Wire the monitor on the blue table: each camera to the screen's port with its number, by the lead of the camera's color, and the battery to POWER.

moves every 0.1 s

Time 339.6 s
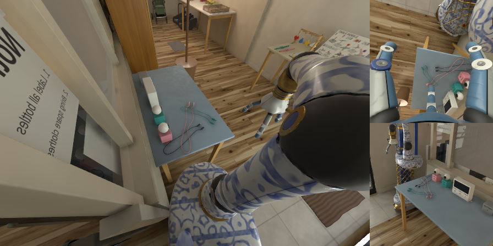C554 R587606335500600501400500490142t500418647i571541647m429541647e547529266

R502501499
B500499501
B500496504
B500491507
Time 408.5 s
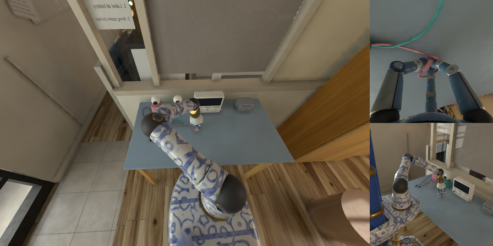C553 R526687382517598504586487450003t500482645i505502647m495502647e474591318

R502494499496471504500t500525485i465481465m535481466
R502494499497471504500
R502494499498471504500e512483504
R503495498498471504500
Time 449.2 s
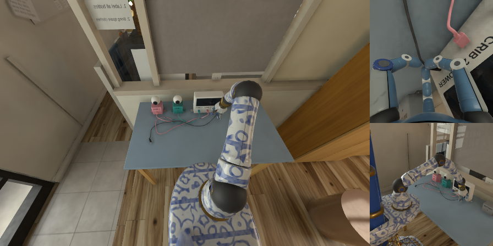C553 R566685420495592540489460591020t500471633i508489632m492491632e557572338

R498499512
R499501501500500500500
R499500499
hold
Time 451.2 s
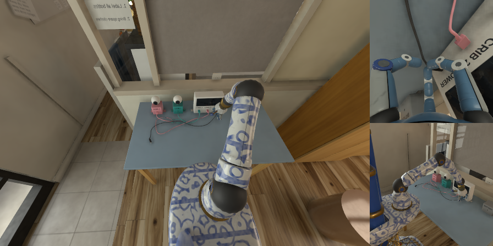C553 R566685417495591540489460591015t500471633i508495634m492496635e558570336

R500500495
hold
hold
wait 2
R500499499
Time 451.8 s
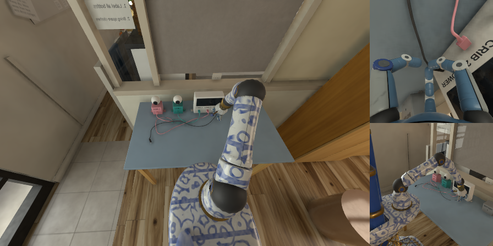C553 R566685416495591540489460591014t500471633i508497635m493498636e558569336

R501499499
hold
hold
hold
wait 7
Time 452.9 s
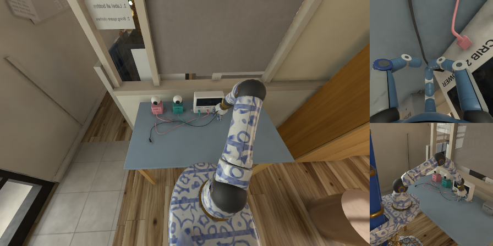C553 R567685416495592540489460591014t500471633i508497635m493498636e559569335

R500500500496502500500
R499499501493505499500
R498498502493506499500
R499498501494505499500
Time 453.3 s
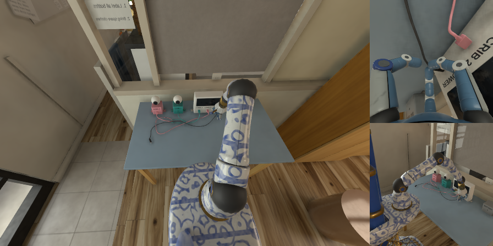C553 R567685416498595532495468595014t500471633i508497635m493498636e553570338

R500499502
R499500503
R500500504
R500499503
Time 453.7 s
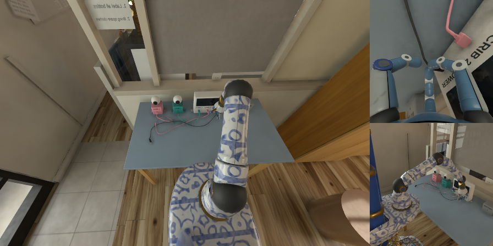C553 R566685417499595530496470595015t500471633i508496635m492498635e550572339

hold
hold
R500500502
hold
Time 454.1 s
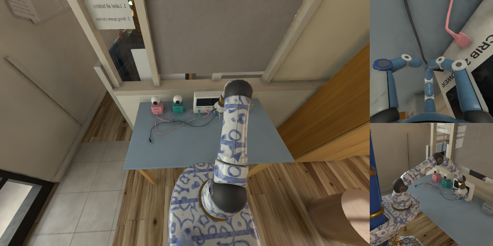C553 R566685417499595530496470595015t500471633i508496635m492497635e550572339

hold
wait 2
R500499505
R499499507
R499500508
